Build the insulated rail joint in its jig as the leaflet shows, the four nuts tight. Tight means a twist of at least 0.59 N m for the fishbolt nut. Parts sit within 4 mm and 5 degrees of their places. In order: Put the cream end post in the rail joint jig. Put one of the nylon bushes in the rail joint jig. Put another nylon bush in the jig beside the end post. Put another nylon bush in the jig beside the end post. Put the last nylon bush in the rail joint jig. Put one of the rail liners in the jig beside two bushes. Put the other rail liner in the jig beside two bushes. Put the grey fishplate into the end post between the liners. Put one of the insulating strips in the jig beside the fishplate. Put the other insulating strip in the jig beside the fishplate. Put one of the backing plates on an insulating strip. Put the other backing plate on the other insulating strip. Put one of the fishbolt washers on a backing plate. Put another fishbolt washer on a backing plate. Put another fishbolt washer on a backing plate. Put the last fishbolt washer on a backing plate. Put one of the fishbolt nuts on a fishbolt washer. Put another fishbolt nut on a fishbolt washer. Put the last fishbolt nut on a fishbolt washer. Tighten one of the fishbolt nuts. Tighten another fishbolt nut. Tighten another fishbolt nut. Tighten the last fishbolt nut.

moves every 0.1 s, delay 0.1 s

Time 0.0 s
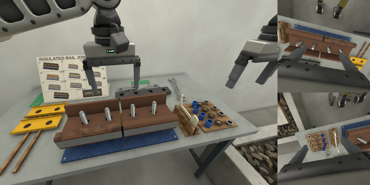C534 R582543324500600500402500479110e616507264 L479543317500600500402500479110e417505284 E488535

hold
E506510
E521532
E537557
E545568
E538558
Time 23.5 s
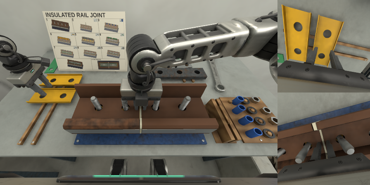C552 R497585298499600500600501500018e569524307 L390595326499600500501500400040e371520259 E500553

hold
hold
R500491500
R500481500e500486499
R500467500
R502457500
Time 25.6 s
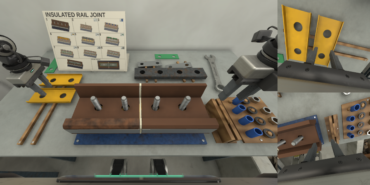C552 R568565296499600500600501501046e624524252 L390595326499600500501500400040e371520259 E500553

R546526485
R544529483
R542530482e496503454
R539528483e494503461
R535525485e494501469
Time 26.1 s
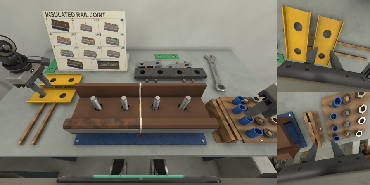C552 R593579287500600499600500501046e625525223 L390594326499600500501500400040e371520259 E500553

R527519488e495498480
R517512493e497499488
R508506497500500499500 L500501500
hold
hold
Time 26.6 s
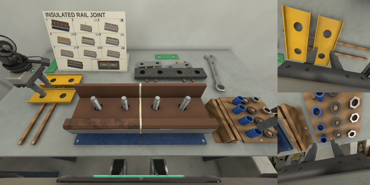C552 R605589282500600500600500501046e623526213 L390595326499600500501500400040e371520259 E500553

hold
R499505500
R499512499
R500516499
R500517499
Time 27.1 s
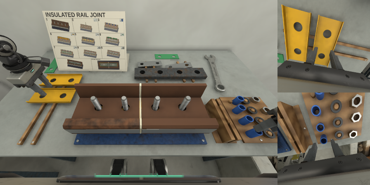C552 R605592282500600499600500501046e623525213 L390595326499600500501500400040e371520259 E500553

R500516499
R500514499
R500511500
R499509500
R500506500
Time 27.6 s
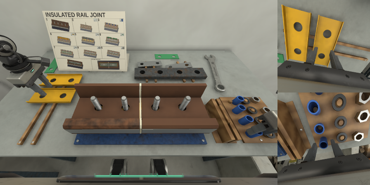C552 R605600281500600499600500501046e624525215 L390595326499600500501500400040e371520259 E500553

hold
hold
R500500500500500500460
R500500500500500500460
R500500500500500500465
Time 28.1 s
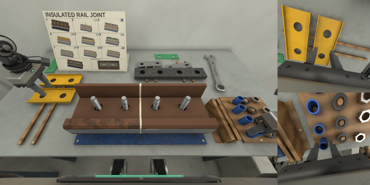C552 R605601281500600500600500501027e624525215 L390595326499600500501500400040e371520259 E500553

hold
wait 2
R500492500
R499482501
R495469502e499504495
R489460505e501506499
